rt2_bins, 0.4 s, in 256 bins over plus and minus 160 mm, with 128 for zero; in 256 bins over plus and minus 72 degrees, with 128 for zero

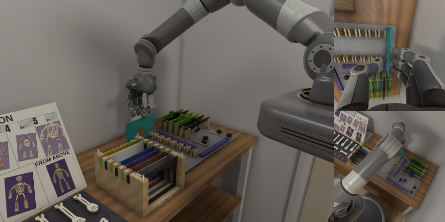R 725 103 151, 12 2 -99, 98 16 12, 9, tips 0 -17 176, 30 15 178, 0 15 178, -30 15 179. Base. Camera -159 740 559, 70 -62 -35, -65 -76 4

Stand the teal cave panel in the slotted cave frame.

0 131 130 121 128 128 127 240 128 128 128 128 128 128 128 128 128 128 128 128 128 128 128
